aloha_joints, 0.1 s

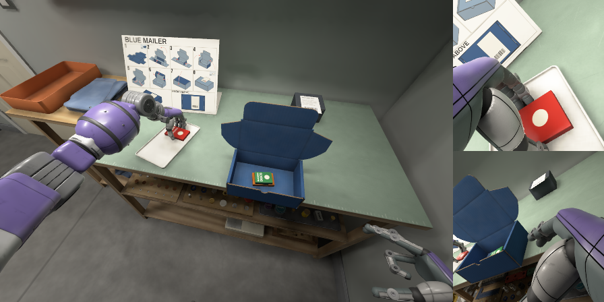R joints -29 37 31 118 129 -46 -16, 285 -266 101, 13 93 -35, 99 -14 0, 96, tips 15 -12 123, 24 106 124, 6 107 125, -10 40 66. L joints 65 41 -35 67 54 -53 -4, 628 327 18, 0 0 -100, -98 20 0, 53, tips 15 -9 125, 21 -78 126, 4 -77 125, -13 -76 122. Torso joints 439. Base. Head 13 50. Camera 158 17 518, 63 14 -77, 22 -98 0
[1.143, 0.711, -0.611, 1.174, 0.937, -0.931, -0.067, 0.55, 0.015, -0.009, 0.125, 0.021, -0.078, 0.126, 0.004, -0.077, 0.125, -0.013, -0.076, 0.122, -0.506, 0.648, 0.538, 2.055, 2.245, -0.806, -0.287, 1.00, 0.015, -0.012, 0.123, 0.024, 0.106, 0.124, 0.006, 0.107, 0.125, -0.010, 0.040, 0.066, 0.439, 0.000, 0.000, 0.000, 0.220, 0.873]

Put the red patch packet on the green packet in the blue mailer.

[1.142, 0.710, -0.612, 1.170, 0.937, -0.932, -0.068, 0.39, 0.016, -0.022, 0.124, 0.021, -0.071, 0.125, 0.004, -0.075, 0.125, -0.012, -0.074, 0.121, -0.506, 0.649, 0.538, 2.055, 2.245, -0.805, -0.286, 1.00, 0.015, -0.012, 0.123, 0.024, 0.106, 0.124, 0.006, 0.106, 0.125, -0.010, 0.040, 0.067, 0.439, 0.000, 0.000, 0.000, 0.219, 0.873]
